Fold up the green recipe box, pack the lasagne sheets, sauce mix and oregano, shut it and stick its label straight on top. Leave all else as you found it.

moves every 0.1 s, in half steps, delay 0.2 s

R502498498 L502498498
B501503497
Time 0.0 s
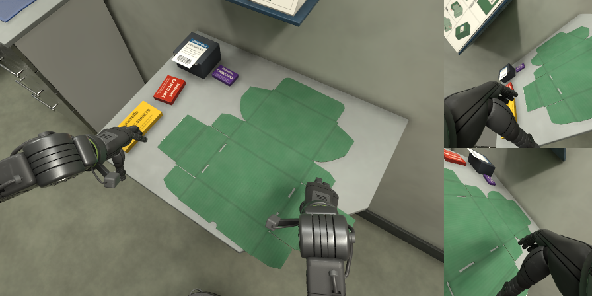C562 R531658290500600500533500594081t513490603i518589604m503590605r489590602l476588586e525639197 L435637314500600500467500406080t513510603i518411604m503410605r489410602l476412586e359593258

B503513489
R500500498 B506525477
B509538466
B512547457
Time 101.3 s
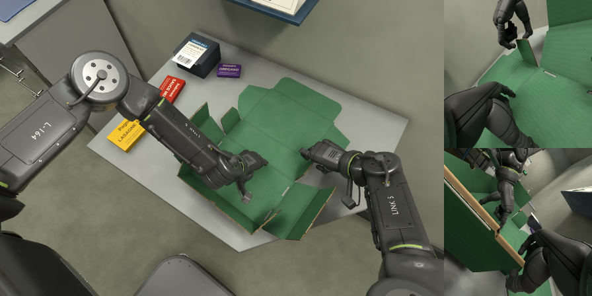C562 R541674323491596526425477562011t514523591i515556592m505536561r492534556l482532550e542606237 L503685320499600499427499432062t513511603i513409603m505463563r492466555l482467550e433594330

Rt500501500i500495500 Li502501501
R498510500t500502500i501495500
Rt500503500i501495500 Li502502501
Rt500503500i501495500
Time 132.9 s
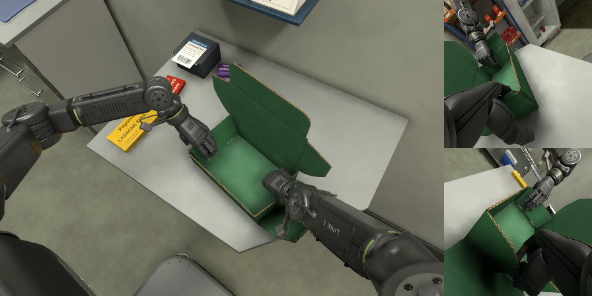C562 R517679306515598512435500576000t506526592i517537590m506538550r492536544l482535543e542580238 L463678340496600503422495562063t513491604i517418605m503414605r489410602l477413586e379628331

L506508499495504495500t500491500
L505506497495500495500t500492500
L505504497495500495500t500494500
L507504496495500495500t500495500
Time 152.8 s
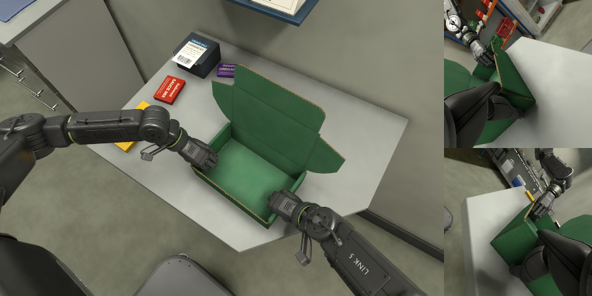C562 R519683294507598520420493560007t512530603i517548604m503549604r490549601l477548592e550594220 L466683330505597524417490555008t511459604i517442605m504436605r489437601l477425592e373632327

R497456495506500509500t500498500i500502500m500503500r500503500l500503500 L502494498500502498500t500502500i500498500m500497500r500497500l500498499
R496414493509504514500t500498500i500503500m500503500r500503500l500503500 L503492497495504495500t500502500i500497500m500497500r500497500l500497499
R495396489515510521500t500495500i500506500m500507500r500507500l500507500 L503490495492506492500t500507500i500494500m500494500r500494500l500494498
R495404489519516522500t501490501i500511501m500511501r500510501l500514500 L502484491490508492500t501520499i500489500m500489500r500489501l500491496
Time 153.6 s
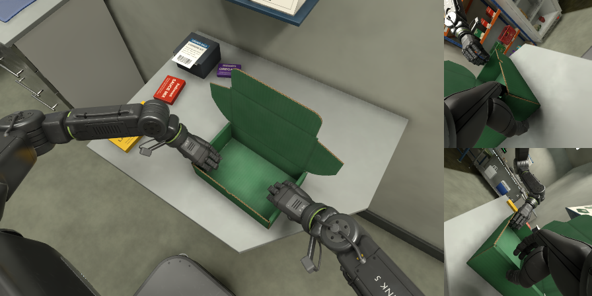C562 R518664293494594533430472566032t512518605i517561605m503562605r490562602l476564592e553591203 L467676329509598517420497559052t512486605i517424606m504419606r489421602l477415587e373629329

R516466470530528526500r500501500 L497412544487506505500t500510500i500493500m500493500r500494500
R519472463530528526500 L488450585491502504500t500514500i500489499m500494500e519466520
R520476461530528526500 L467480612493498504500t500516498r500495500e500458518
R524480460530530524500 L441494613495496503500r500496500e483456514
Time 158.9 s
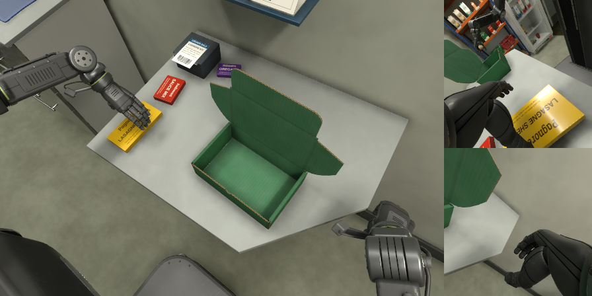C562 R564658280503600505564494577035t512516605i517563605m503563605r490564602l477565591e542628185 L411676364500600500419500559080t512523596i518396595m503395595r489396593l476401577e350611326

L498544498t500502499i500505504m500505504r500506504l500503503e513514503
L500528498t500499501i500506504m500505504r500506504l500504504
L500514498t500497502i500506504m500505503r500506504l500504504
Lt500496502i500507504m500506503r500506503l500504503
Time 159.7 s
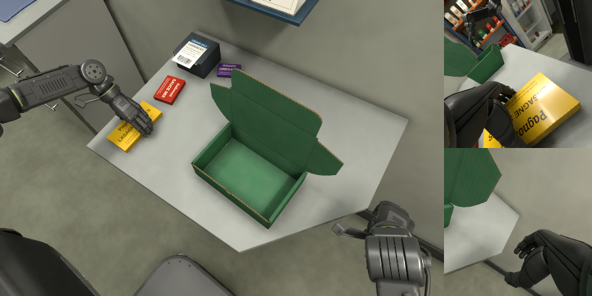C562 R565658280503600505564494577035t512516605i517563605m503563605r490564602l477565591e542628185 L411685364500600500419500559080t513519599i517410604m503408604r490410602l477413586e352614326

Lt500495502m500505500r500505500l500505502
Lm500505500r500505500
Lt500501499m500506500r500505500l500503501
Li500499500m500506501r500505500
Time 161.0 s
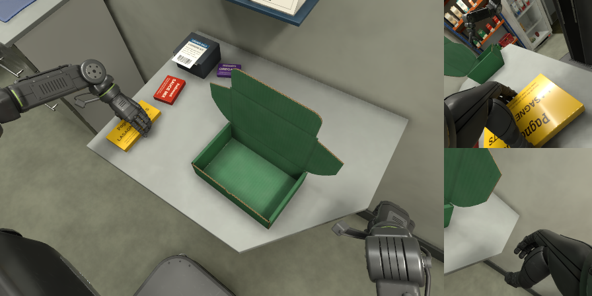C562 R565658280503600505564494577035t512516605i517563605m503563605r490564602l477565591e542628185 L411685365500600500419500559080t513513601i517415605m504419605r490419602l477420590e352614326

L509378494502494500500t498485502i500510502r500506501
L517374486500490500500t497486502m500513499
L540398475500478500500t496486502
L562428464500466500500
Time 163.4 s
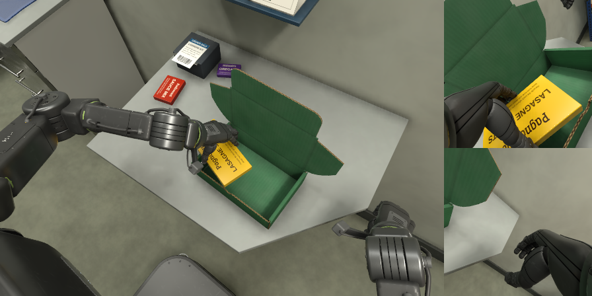C562 R565658280503600505564494577035t512516605i517563605m503563605r490564602l477565591e542628185 L487659325500600499421499439080t512512602i518416606m504419606r490419602l477422591e399621336

L557496471502470500500e607406493
Le556450492
L503496497500494498500
hold
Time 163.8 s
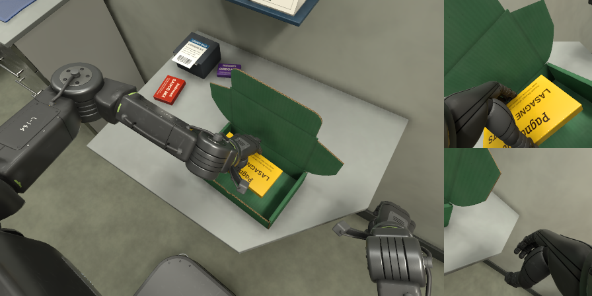C562 R565658280503600505564494577035t512516605i517563605m503563605r490564602l477565591e542628185 L501660318499600500436500423080t512512602i518416606m504419606r490419602l477422591e419604336

hold
L498502498
L498524498e506494499
L494552501t499487502r500506501l500502501e512488497
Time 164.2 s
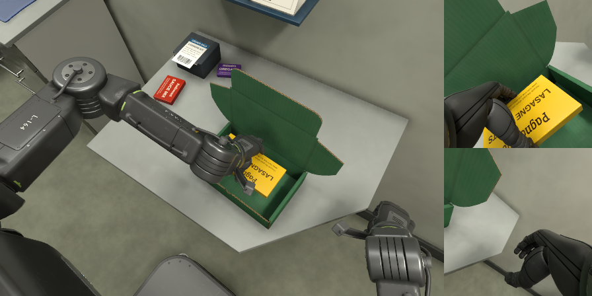C562 R565658280503600505564494577035t512516605i517563605m503563605r490564602l477565591e542628185 L501659318500600500437500423080t512512602i518416606m504419606r490419602l477422591e419604336

L492572502e523484493
L494582501e526492490
L496582501e524508489
L496580501t497487502i499509502r501504500l499500500e516526488
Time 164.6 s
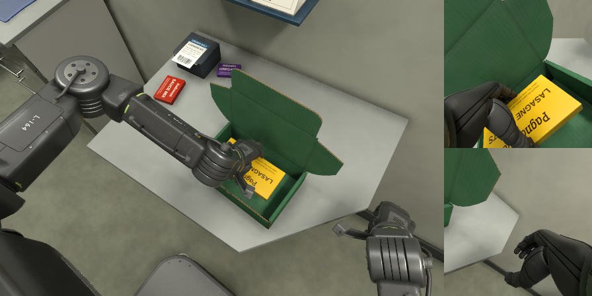C562 R565658280503600505564494577035t512516605i517563605m503563605r490564602l477565591e542628185 L500668318500600500437500423080t514512603i518416606m504420606r489420603l477423591e422602335

L496566501
L496550499t497490502i499506502m500508500r500503500
L496528499t499497501i500502501m500503500r500501500l500499500
Lt500501500i501500500m500499500r500499500
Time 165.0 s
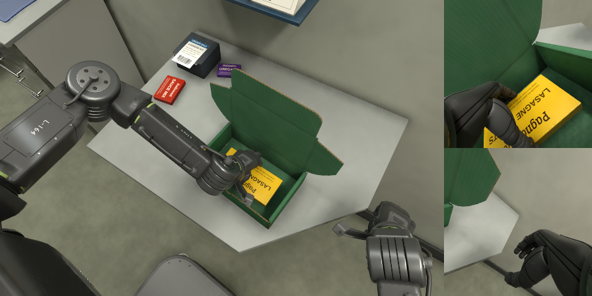C562 R565658280503600505564494577035t512516605i517563605m503563605r490564602l477565591e542628185 L500681318500600500437500423080t514512603i517416606m504420606r490420602l477423591e424606333

Lt500501500i501499500m500499500l500498499
Li500498499m500498500r500498500l500498499
Lt501500500i500498499m500498500r500497500l500497499
Lt500502499i500494497m500493500r500494500l500494498
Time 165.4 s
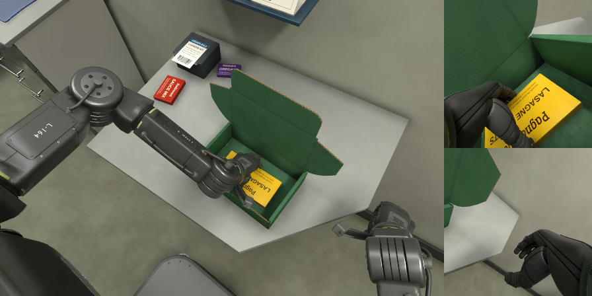C562 R565658280503600505564494577035t512516605i517563605m503563605r490564602l477565591e542628185 L500683318500600500437500423080t514515601i518414605m503418606r490418602l477422591e424607333

Lt500504497i500486493m500488497r500488497l500488494
Lt499503497i500484491r500489497
Lt499500499i500486491m500494497l500492495
Lt500498501i500495497
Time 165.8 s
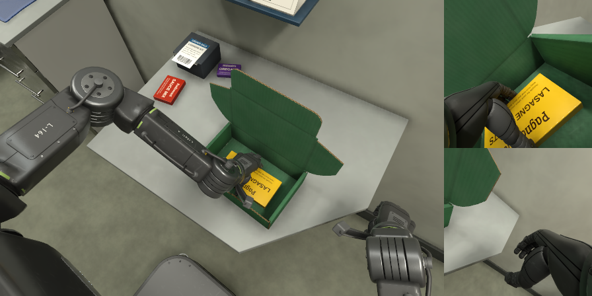C562 R565658280503600505564494577035t512516605i517563605m503563605r490564602l477565591e542628185 L500684318500600500437500423080t514518600i517408603m503409605r489409601l477414587e424608333

Lt499498501i500504501m500499499
Li500507504
Lt500499500l499498498
hold
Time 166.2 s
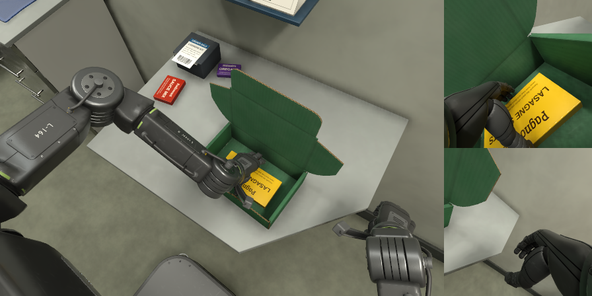C562 R565658280503600505564494577035t512516605i517563605m503563605r490564602l477565591e542628185 L500684318500600500437500423080t513517600i517402599m503405602r489405600l477410584e424608333

Li500501500
hold
Ll500498499
hold
hold
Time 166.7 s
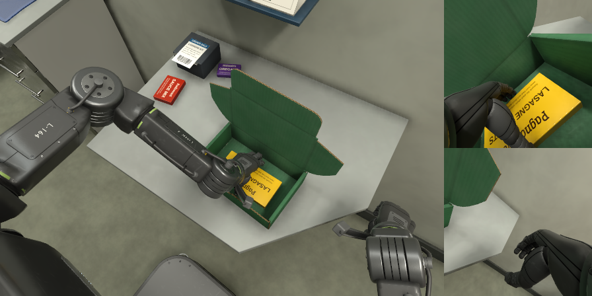C562 R565658280503600505564494577035t512516605i517563605m503563605r490564602l477565591e542628185 L500684318500600500437500423080t513516600i517406601m503405602r489405600l477410584e424607333

Ll499497498
hold
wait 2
L493476504
L489454505
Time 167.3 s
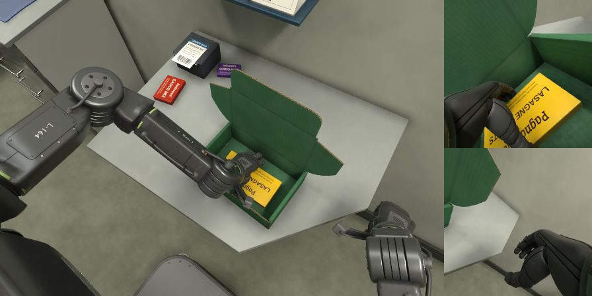C562 R565658280503600505564494577035t512516605i517563605m503563605r490564602l477565591e542628185 L500684318500600500437500423080t513516600i517406601m503405602r489405600l476407582e424607333

L487434507e485456516
L487432507500502500500t500498501i500502501m500503501r500504502l500507504
L485436507499514504500t500492504i500507504m500508503r500509503l500511507
L485444507498528509500t499489504i500510504m500512503r500513502l500511507
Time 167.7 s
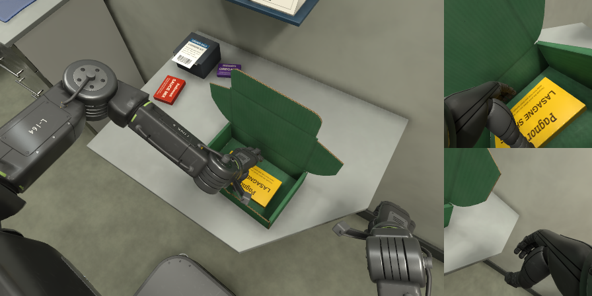C562 R565658280503600505564494577035t512516605i517563605m503563605r490564602l477565591e542628185 L499675319500600500436500423080t513516600i517406601m503405602r489405600l476408583e422602335

L483450508496540511500t500489503i500512503m500511502r500512501
L479454509494544511500t500491501i500510501m500510500r500512500l501505503
L474458512494546511500i500510500m500512500r500512500l501508503
Re501500504 L468462513494546511500t500498500i500512500m500512500r500512500l500510502e456454514
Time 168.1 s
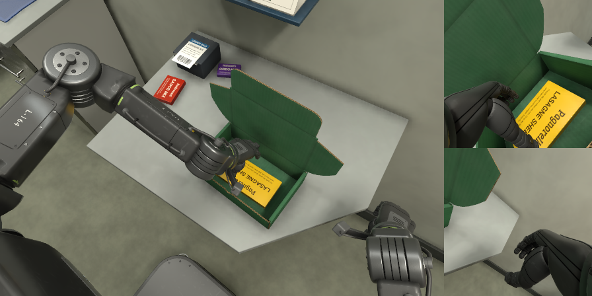C562 R565658280503600505564494577035t512516605i517563605m503563605r490564602l477565591e542628185 L496667320495600499423495436072t513504604i517419605m503418605r490420602l477419589e416594338

L463472516494546511500t500495500i500512500m500511500r500505500l500505501e457458509
Re501500504 L460478521494544511500t500490500i500505500m500505500r500505500l499503500
L458486524495544513500t500490500m500501500l499500499
L458486524495544513500t500494500i500503500m500502500l499501499
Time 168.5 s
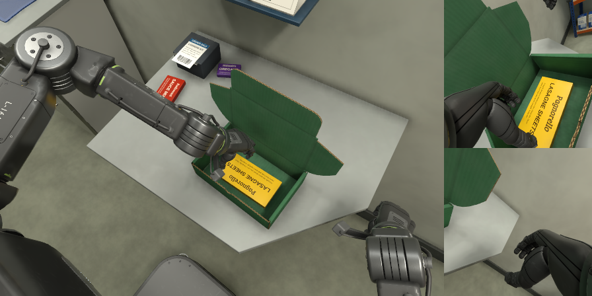C562 R565658280503600505564494577035t512516605i517563605m503563605r490564602l477565591e542629185 L491662323488599498410488459053t513497604i517432605m503431605r490431602l478430593e409587340

L456494522495546513500t500498500i500502500l499495498
L456492524494546511500t500498500i500501500m500501500l499498498
L454494524494546511500t500490500i500504500m500502500l499498498
L456494524496544509500t500497500i501500500m500501500l500496498
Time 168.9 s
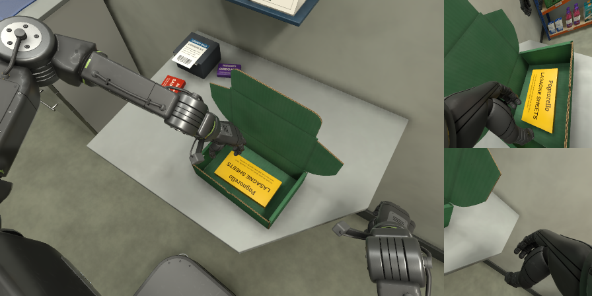C562 R565658280503600505564494577035t512516605i517563605m503563605r490564602l477565591e542628185 L484660327480598499403480484046t513491604i517433605m503433605r490433602l477431593e402583341

L463496520498544502500t500495500i500502500m500502500l500500499
L473498518501544496500t500502500i500498500m500499500
L481500514504544489500i500499500m500499500
L486502511504542483500m500499500
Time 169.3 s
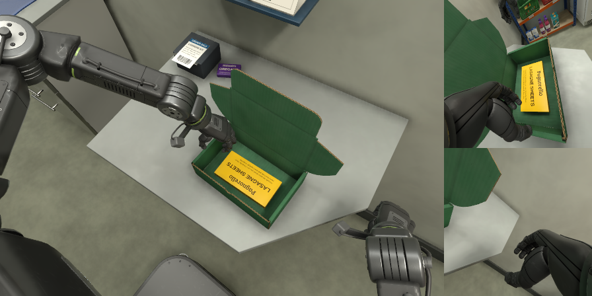C562 R565658280503600505564494577035t512516605i517563605m503563605r490564602l477565591e542628185 L477659331478597503403478509039t513486604i517435605m503434605r490433602l477431592e396584341

L488502511504540481500
R498498498 L488502511504540479500
L488502513505542478500
L488502513505542478500
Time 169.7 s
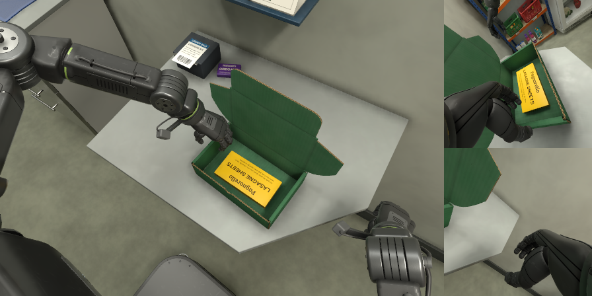C562 R565658280503600505564494577035t512516605i517563605m503563605r490564602l477565591e542628185 L476660333489599509406487532042t513488604i518434605m503433605r490433602l477431592e390588342

L490502512505542478500
L490502512505542478500e475530497
L490502512505542476500e477528497
L490508512504540479500
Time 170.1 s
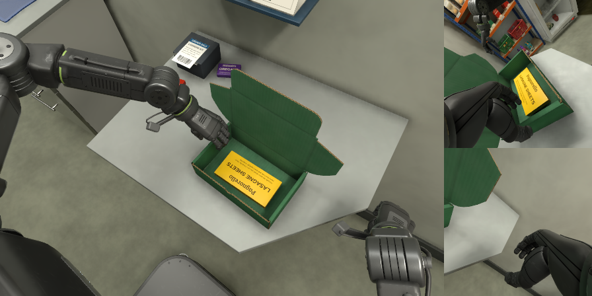C562 R565658280503600505564494577035t512516605i517563605m503563605r490564602l477565591e542628185 L475660335504599513415497553042t513488604i518434605m503433605r490433602l477431592e384593341

L492538508500528484500
L495572505497516488500
L496600501496506491500
L498606498496502493500
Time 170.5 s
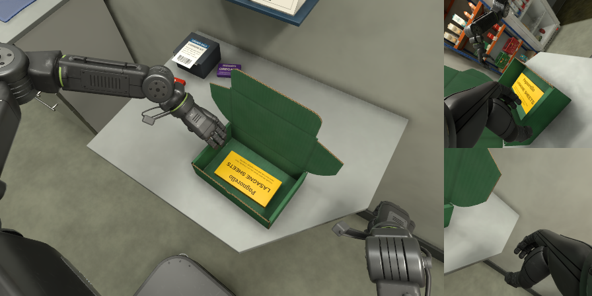C562 R565658280503600505564494577035t512516605i517563605m503563605r490564602l477565591e542628185 L474665337517598512426505568042t513488604i518434605m503433605r490433602l477431592e382599341

L498584498497502495500
L498554498e513532495
L498532498
L498522498
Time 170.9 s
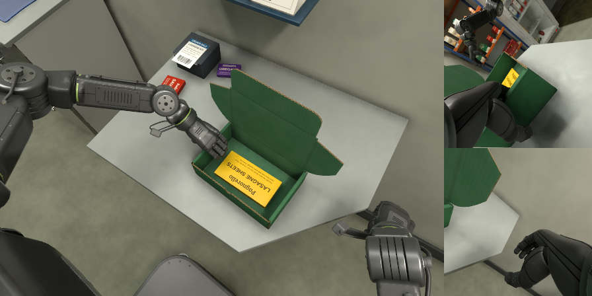C562 R565658280503600505564494577035t512516605i517563605m503563605r490564602l477565591e542628185 L474680337520597509428509569042t513488604i518434605m503433605r490433602l477431592e384609339

L498522498
L498526498
L496532501
L497532503
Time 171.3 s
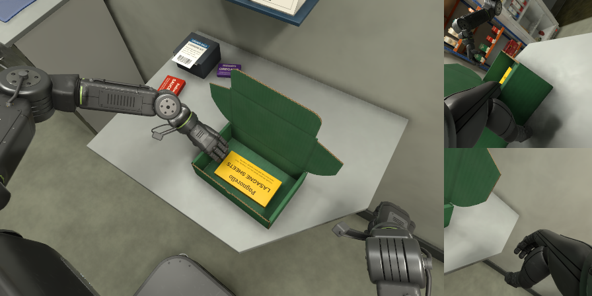C562 R565658279503600505564494577035t512516605i517563605m503563605r490564602l477565591e542628185 L474683337520597509428509568041t513488604i518434605m503434605r490433602l477431592e385610339

L495532503
hold
Lm500497501
Lm500496501
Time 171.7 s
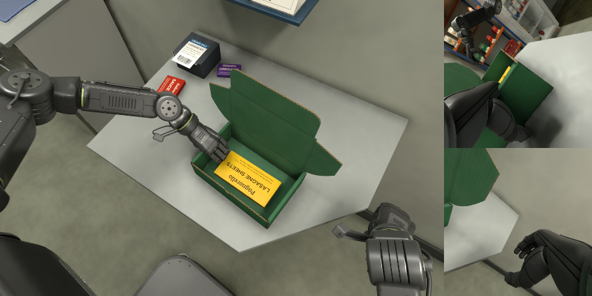C562 R565658279503600505564494577035t512516605i517563605m503563605r490564602l477565591e542628185 L475683337521597509427509568040t513488604i518434605m503436604r490433602l477431592e385611339

Lm500496502
Lm500495502
hold
Lm501495502
L495512503m501494501
L492480502
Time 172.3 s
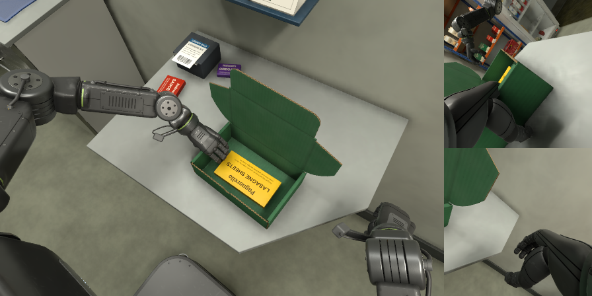C562 R564658279503600505564494577035t512516605i517563605m503563605r490564602l477565591e542628185 L475683337521597509427509568041t513488604i518434605m503435605r490433602l477431592e385611339

L492440502t500505500i500495500m501489501r500495500l500495500e481460506
L495394503t500511500i500489500m501483500r500489500l500490499e475436509
L482372512503498497500t500516500i500484500m500486499r500484500l500487497
L464382530506494499500t500518499i500485500m499487499r500483500l499487495
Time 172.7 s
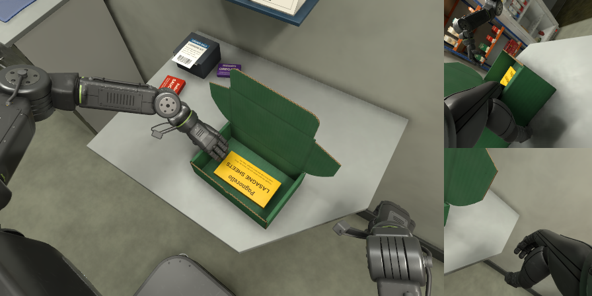C562 R565658281503600504564495577035t512516605i517563605m503563605r490564602l477565591e542628185 L474676338520598509427509568053t513492605i518429606m504424606r490428602l477426592e383606340

L441414560506488499500t500513498i500490499m499492499r500489500
L422452585508484498500t500507499i500493499r500493500l499494497
L414480601508484498500
L411496610510484500500e449498484
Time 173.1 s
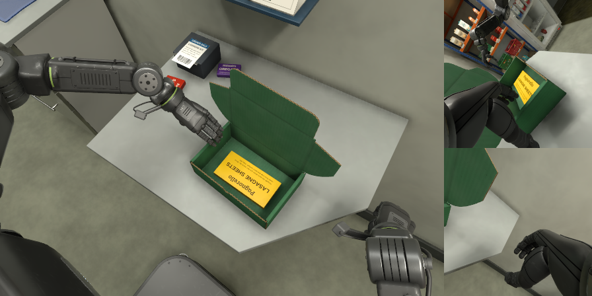C562 R565658280503600505564494577035t512516605i517563605m503563605r490564602l477565591e542628185 L466660346521597514424507565080t513509603i518413605m503411605r489412602l476413587e372598339

L419498616510484500500e467498489
L428498620510484500500e482498494
L435500623510482500500e496500499
L437502624510482500500
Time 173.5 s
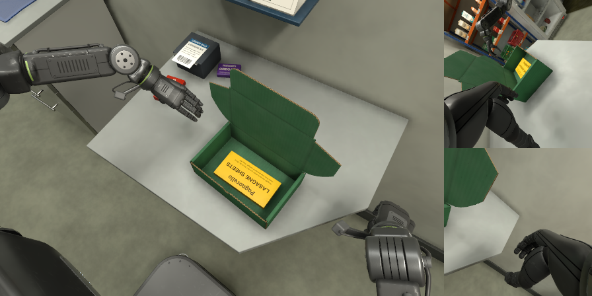C562 R564658280503600505564494577035t512516605i517563605m503563605r490564602l477565591e542627185 L453659365520596521418504558080t513510603i518412605m503411605r489410602l476412586e365598336

L438502626510482500500
L438504626510484498500
L445524612510484500500
L458560587512482499500
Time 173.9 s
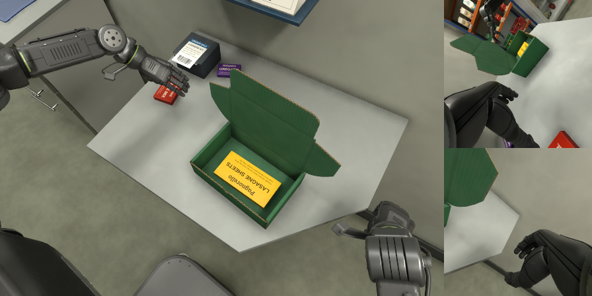C562 R565658280503600505564494577035t512516605i517563605m503563605r490564602l477565591e542628185 L442659387518595527413502550080t513510603i518412605m503411605r489410602l476412586e366599337

L473574555510484500500
L487556525
hold
hold
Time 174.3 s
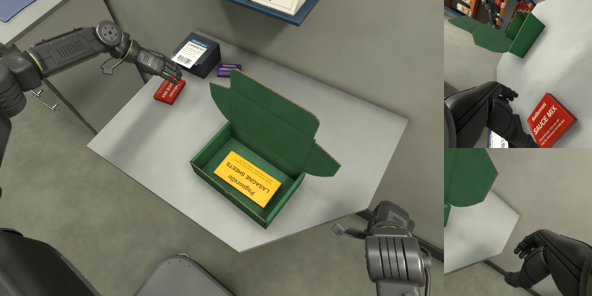C562 R565658280503600505564494577035t512516605i517563605m503563605r490564602l477565591e542628185 L436669399516593533409501542080t513510603i518412605m503411605r489410602l476412586e371605337

hold
hold
hold
hold
L502498498
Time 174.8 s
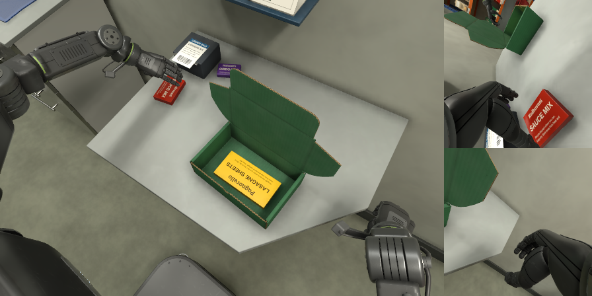C562 R565658280503600505564494577035t512516605i517563605m503563605r490564602l477565591e542628185 L436670399516593534409500542080t513510603i518412605m503411605r489410602l476412586e371605337

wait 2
L502528498
L500554500500502500500e529526500
L500570500e537534500
L500562500t500498500i500503500m500503500r500503500l501502501
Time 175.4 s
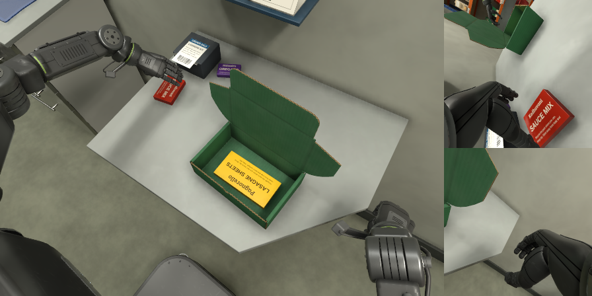C562 R564658280503600505564494577035t512516605i517563605m503563605r490564602l477565591e542628185 L437672399516593534409500541080t513510603i518412605m503411605r489410602l476412586e373607337

L500548498t500496501i500505500m500506500r500505500l501503502
L499536496t500496501i500504500
L497522497t500492501i500500499m500506500r500504500
Li500496498m500506500r500504500l500504502
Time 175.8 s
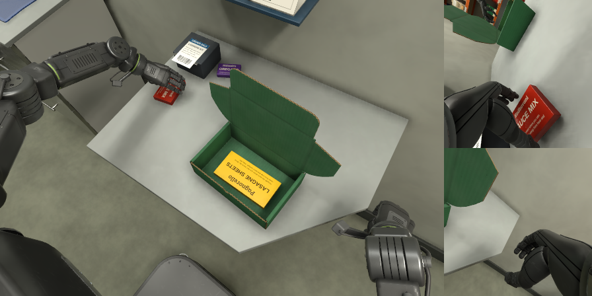C562 R565658280503600505564494577035t512516605i517563605m503563605r490564602l477565591e542628185 L437682399516593533409500542078t513508604i518419607m503415605r490414603l477414587e377612337

Lt500499500i500493498m500506500r500504500l500504502
L500500498m500505500r500504500l500504502
Lm500505500r500504500l500504502
Lm500505500r500504500l500504502
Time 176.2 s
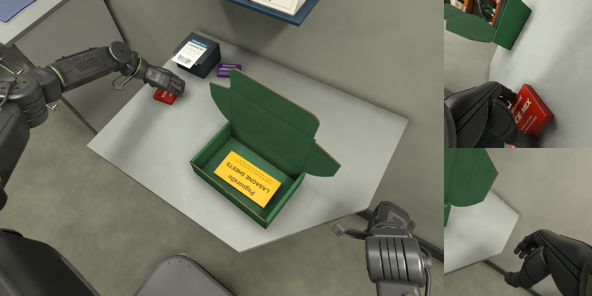C562 R564658280503600505564494577035t512516605i517563605m503563605r490564602l477565591e542628185 L436684399516593534409500542073t512505604i517417606m503422605r490419602l477419589e378613337

Lt500498500m500500501l500502501
Lt500489502i500502501m500501500
Lt500481502i500506502m500503500
Lt500478501i500509502m500506499
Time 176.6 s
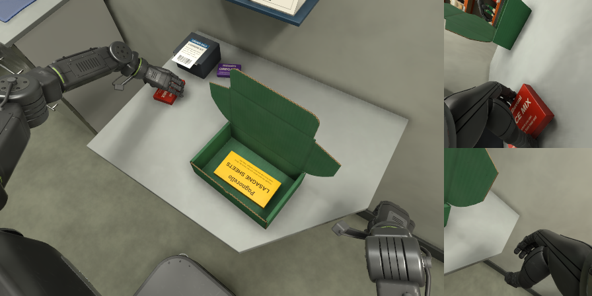C562 R565658280503600505564494577035t512516605i517563605m503563605r490564602l477565591e542628185 L437684399516593534409500542072t513504604i517415606m503423606r490423602l477422591e378613337

Lt500481500m500509499r500503500
Lr500504500
hold
Lr500504500
Li500505501
